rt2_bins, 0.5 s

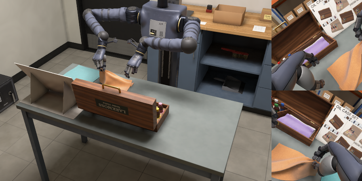R 468 -229 919, 2 18 -98, 100 8 3, 2, tips 16 41 122, 24 58 124, 7 58 124, -10 43 56, -22 42 51. L 454 -24 933, 3 -13 -99, -100 5 -3, 49, tips 15 -15 124, 24 -79 125, 7 -80 125, -9 -40 66, -22 -40 59. Base. Camera 1839 814 1885, -72 -42 -56, -49 87 -1

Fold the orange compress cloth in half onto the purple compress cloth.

0 132 112 96 128 128 127 255 128 128 128 128 128 128 128 128 128 128 128 128 128 128 128 135 115 108 137 128 99 123 128 128 128 128 128 128 128 128 128 128 128 128 129 129 129 128 128 128
